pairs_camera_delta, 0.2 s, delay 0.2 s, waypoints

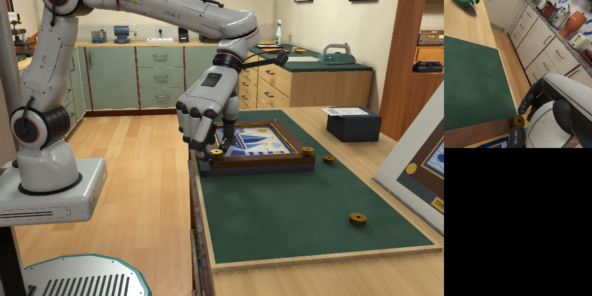R -14 21 783, 0 93 36, -54 30 -78, 16, tips 24 40 155, 25 93 156, 9 62 105, -14 58 92, -31 55 84. Base. Camera 346, 1 -93 -36

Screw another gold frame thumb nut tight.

position x=+10 y=+0 z=+0 rotation rx=+0.3 ry=-0.6 rz=+0.1 grip=-1 thumb thumb_x=+0 thumb_y=+0 thumb_z=-1 index index_x=+0 index_y=-2 index_z=+0 middle middle_x=+0 middle_y=+0 middle_z=+0 ring ring_x=+0 ring_y=-1 ring_z=+1 little little_x=+0 little_y=+0 little_z=+0 | base forward=+0 left=+0 turn_left=+0.0
